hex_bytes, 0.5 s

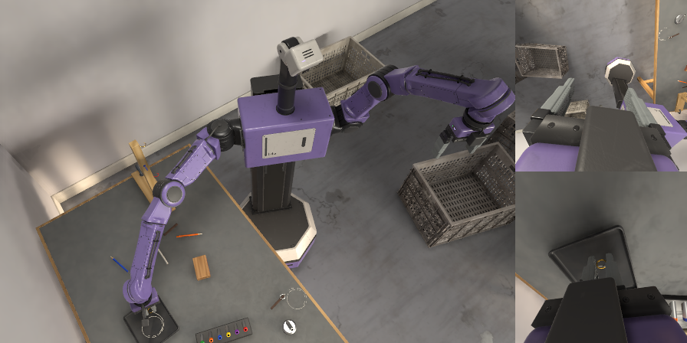R -415 1467 333, -4 100 -8, 88 7 46, 19. L 552 862 631, 0 100 0, -99 0 -17, 94. Base. Camera 1503, 0 84 54, 100 1 0

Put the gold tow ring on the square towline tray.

80A806887800800800D3F800800800800800800000800800800
